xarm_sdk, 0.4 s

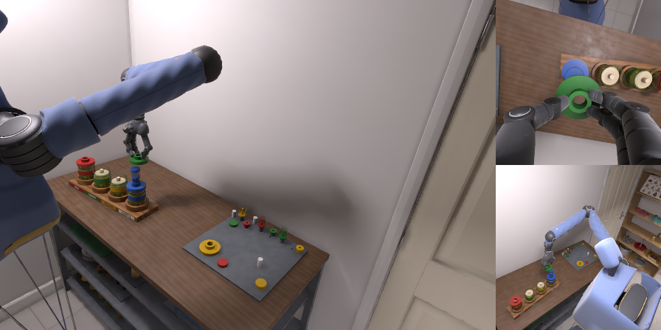R 646 -34 302, 0 2 -100, 1 100 2, 31, tips 0 -27 176, 15 27 177, -15 26 177. Base. Camera -346 -1066 951, 82 38 -44, 46 -88 10
arm.set_servo_cartesian([646.2, -33.8, 301.7, 178.6, 0.0, 179.2])
arm.set_gripper_position(172)
arm.move_thumb(0.0, -27.3, 175.6)
arm.move_index(15.2, 26.5, 177.3)
arm.move_middle(-15.2, 25.6, 177.4)
base.move(0.0, 0.0, 0.0)

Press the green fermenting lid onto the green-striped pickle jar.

arm.set_servo_cartesian([638.4, 71.6, 286.9, 178.3, 0.1, 179.3])
arm.set_gripper_position(88)
arm.move_thumb(0.0, -10.9, 169.9)
arm.move_index(15.2, 13.6, 173.3)
arm.move_middle(-15.2, 11.8, 173.4)
